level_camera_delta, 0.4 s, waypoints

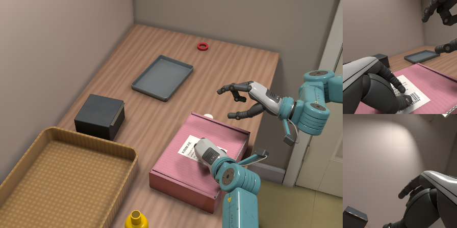R 159 778 850, -84 50 21, -42 -85 33, 39, tips 15 10 124, 15 84 125, 7 43 74. L 121 880 763, 17 79 59, 78 26 -57, 2, tips 18 -36 123, 16 -60 125, 6 -44 75. Base. Camera 960, 1 69 72, 100 -1 0

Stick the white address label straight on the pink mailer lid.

R498498501500500500499t500500500i500500500m500500500 L501481504499500500504t496503501i500500500m500500500 B500500500
